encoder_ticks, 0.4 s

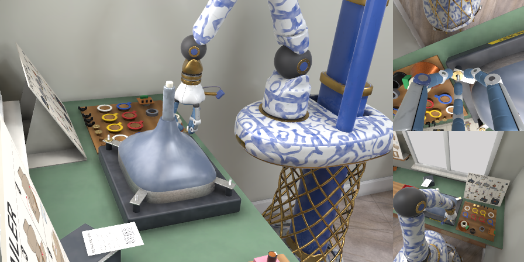R joints -4 18 -15 137 10 27 -58, 365 -57 82, 0 -1 -100, 78 63 0, 25, tips 0 -21 147, 18 10 147, -18 9 147. Torso joints 495. Base. Camera 868 1086 711, -38 -81 -46, -92 39 8
2007,2251,1874,3601,2158,2351,1384,25,0,-21,147,18,10,147,-18,9,147,495,0,0,2048

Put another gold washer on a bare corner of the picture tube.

2001,2210,1857,3562,2126,2428,1398,31,0,-23,147,21,12,147,-21,12,147,495,0,0,2048
